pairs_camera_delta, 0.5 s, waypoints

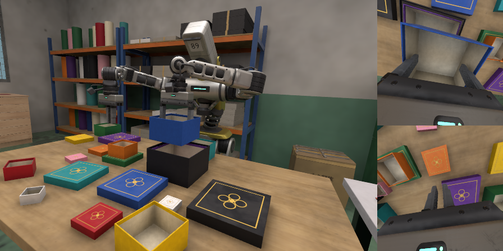R -355 -21 856, -5 98 18, -88 -13 46, 14. L -48 -3 685, -6 98 19, -88 -14 45, 102. Base. Camera 1097, 5 -98 -19

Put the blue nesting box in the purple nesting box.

R: position x=+0 y=+0 z=+0 | L: position x=+21 y=+17 z=-39 rotation rx=-0.5 ry=-0.7 rz=-0.6 grip=+4 | base forward=-1 left=+0 turn_left=+0.0
